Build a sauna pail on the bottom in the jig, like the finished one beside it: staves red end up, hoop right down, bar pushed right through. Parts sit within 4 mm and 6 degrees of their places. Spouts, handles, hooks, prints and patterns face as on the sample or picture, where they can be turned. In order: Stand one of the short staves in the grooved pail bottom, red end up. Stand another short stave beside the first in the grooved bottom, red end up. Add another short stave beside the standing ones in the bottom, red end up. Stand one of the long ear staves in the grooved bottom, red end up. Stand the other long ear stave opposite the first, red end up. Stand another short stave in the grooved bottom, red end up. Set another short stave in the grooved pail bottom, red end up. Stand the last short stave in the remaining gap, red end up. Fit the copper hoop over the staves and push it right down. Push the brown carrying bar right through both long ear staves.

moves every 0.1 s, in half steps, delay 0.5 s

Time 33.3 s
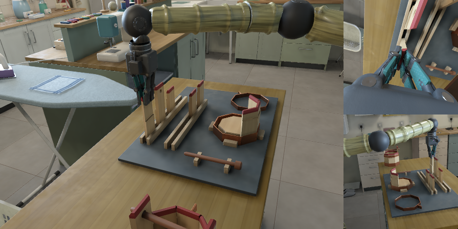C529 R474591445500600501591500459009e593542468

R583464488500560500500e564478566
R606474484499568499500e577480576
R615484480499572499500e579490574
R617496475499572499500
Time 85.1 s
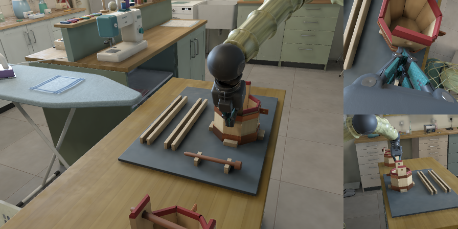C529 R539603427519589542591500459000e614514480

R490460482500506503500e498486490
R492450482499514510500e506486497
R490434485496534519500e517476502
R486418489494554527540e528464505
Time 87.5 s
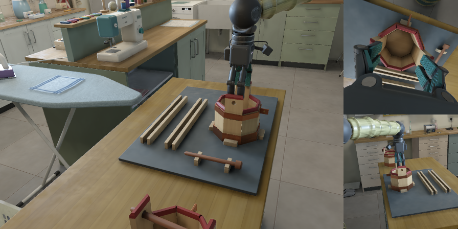C529 R549589449500600500459500409092e655516504

R503502503
R503500506
R504500507
R503500506
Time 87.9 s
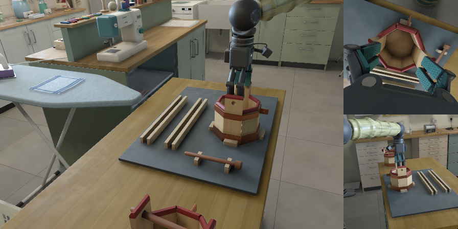C529 R549591448501600500459500409105e654516504

hold
R501500501
hold
hold
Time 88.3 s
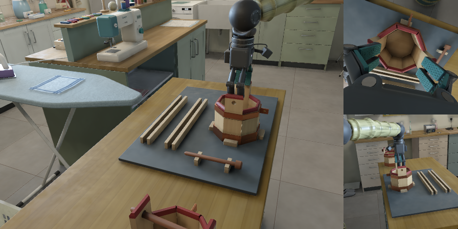C529 R549592449500600500459500409106e655517505

R501502501
R502502504e500508503
R502502504
R503502506
hold
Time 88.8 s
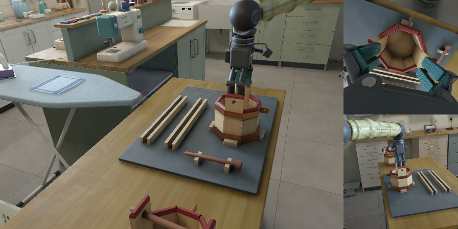C529 R550592450500600500459500409107e656517505

hold
hold
R499498499501500499490
R500494497501500499470
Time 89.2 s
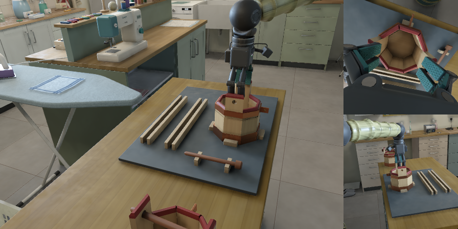C529 R550592451500600500459500409107e656518506

R498490496
R498488493500500500477
R496486493
R496476493
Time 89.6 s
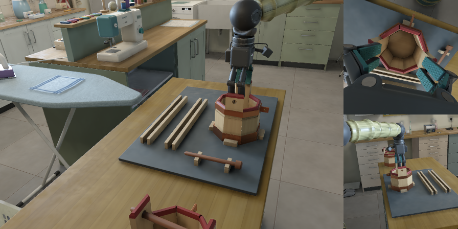C529 R550592451500600500459500409107e656518506

R498464493
R501456493e504492498
R515458490500500503500e517492502
R534468485503500506460e534492508
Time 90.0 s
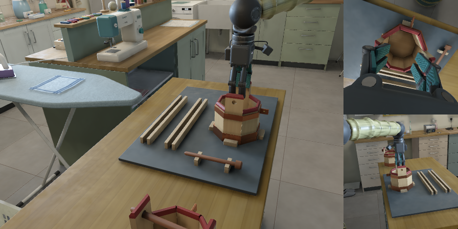C529 R550590450501600501459501409074e656517505

R562488476508500515460e560502518
R582510465512500525460e581518527
R588536459514500532500e583530529
R577556462515500534500e569540526
